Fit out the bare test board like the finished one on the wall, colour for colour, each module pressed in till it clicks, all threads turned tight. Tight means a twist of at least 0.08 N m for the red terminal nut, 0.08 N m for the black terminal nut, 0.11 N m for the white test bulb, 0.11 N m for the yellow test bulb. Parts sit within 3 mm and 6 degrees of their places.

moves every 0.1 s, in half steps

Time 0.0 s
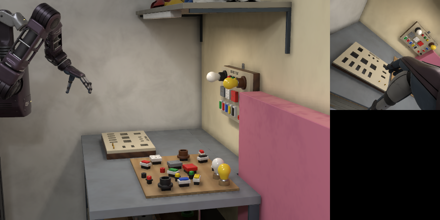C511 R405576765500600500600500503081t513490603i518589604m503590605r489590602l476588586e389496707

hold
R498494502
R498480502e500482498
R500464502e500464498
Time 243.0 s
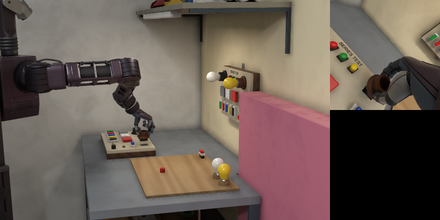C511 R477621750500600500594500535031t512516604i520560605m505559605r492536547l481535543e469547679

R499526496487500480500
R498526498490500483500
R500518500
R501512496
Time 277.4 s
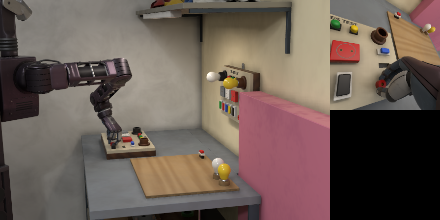C511 R443630746480597512584523450011t512526604i520551605m504550604r491536547l482535542e459549698

hold
R502502498500496500500t503516494i499493497m500494497
R502502500500488500500t501507498i499497499m500497499e481476523
R502502500500470500500t500499500i500501500m500501500e477462527
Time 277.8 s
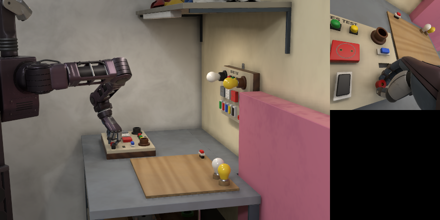C511 R443630746480597511585523452012t512526604i520551605m504549604r491536547l482535542e459547699

R502500500500450500500t500497500i500503500m500503500e482460519
R502502502500422500500t500496500i500505500m500505500
R502502502500398500500t500494500i500507500m500508501r500498502l500498502
R502500500500386500500m501507501r500499503l500498504e520498471
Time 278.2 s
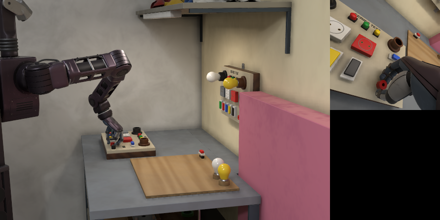C511 R443630746477597499597523501021t512521604i520556605m504555604r491536548l482534543e459541698

R500500500502384500500t500497500r500498506l500499503e531524458
R498502502502386500500l501500505e535534447
R498502502500384500500r500500503
R496502501500386500500r500500502e518514465
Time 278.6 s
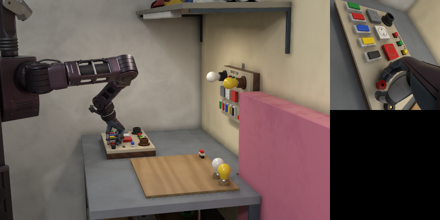C511 R443630746485597483565523573028t512519604i520559605m505559605r491534553l482533548e466545686

R496502499500386500500m500501501r500500502
R497502496500392500500l500500501
R497502496500398500500
R496502499500406500500
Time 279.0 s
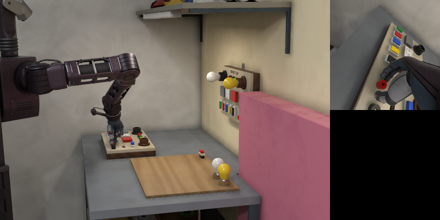C511 R443630746501597477496523597028t512518604i520560605m505559605r492534555l482533550e468543682

R498502498502412500500e499518506
R498502498502414500500e509560489
R499502492500406500500e503574495
R499502492500392500500
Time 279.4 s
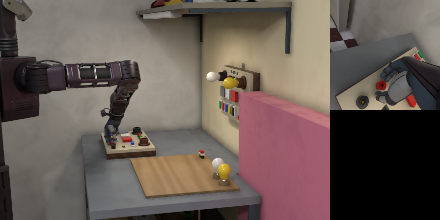C511 R443630746514597483440523576029t512518604i520560605m505560606r492534555l482533550e469551679

R497502492500384500500
R497502494500382500500
R499502494500382500500e470510563
R499502492500382500500
